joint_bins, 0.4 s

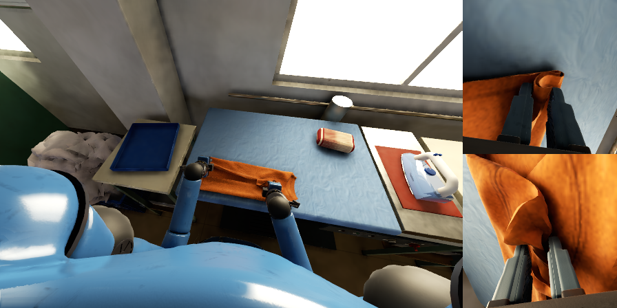R joints -25 -20 129 -18 -70 -65, 429 -120 850, 67 0 -74, -74 -1 -67, 22. L joints -1 -11 121 -1 -68 -88, 510 208 845, 67 0 -74, 74 0 67, 20. Torso joints 637. Base. Head 10 55. Camera 101 13 1552, 56 10 -82, 18 -98 0

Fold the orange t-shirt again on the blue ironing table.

124 121 133 124 130 133 59 127 120 135 128 129 129 53 128 128 128 128 128 128
